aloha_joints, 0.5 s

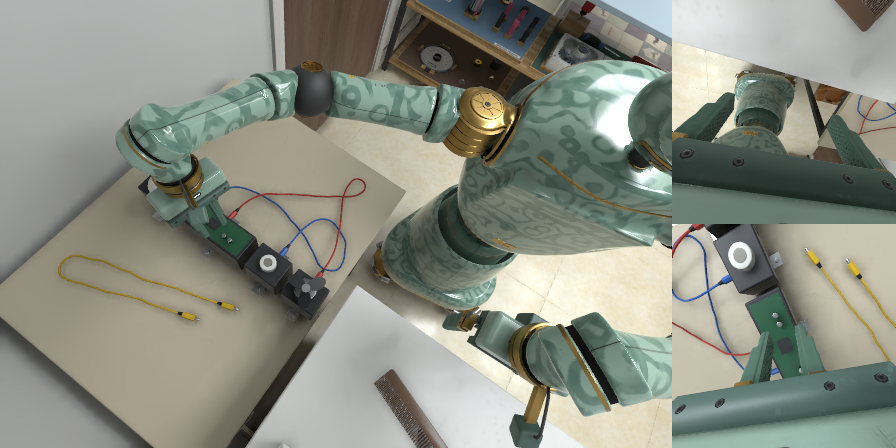R joints 107 77 -67 63 147 -138 -27, 494 -596 147, 9 23 -97, 93 -37 0, 27. L joints 126 -16 -73 47 164 -148 123, 503 -110 242, -14 -1 -99, -12 -99 2, 110. Torso joints 170. Base. Camera 649 -353 775, -38 -6 -92, -41 90 11
[2.195, -0.282, -1.282, 0.824, 2.864, -2.578, 2.147, 1.00, 1.862, 1.347, -1.170, 1.093, 2.559, -2.405, -0.476, 0.25, 0.170, 0.000, 0.000, 0.000]

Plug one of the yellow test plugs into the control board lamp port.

[2.194, -0.281, -1.282, 0.825, 2.863, -2.578, 2.146, 1.00, 1.861, 1.347, -1.171, 1.094, 2.559, -2.404, -0.474, 0.25, 0.170, -0.050, -0.071, 0.152]
